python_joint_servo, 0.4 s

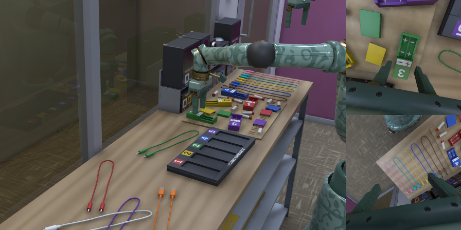R joints 140 38 -105 99 -99 117 -150, 479 -184 1109, 0 0 -100, 19 98 0, 110. L joints 110 55 -115 76 125 -88 54, 565 420 854, -1 0 -100, -16 99 0, 54. Torso joints 245. Base. Camera -379 1810 1555, 56 -73 -40, -78 -62 4
right.servo_j([2.438, 0.669, -1.833, 1.723, -1.723, 2.036, -2.626])
right.gripper.move(0.110)
left.servo_j([1.919, 0.960, -2.003, 1.331, 2.179, -1.538, 0.946])
left.gripper.move(0.054)
torso.move(0.245)
base.move(0.000, 0.000, 0.000)

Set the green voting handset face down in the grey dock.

left.servo_j([1.871, 0.959, -1.994, 1.322, 2.148, -1.480, 0.919])
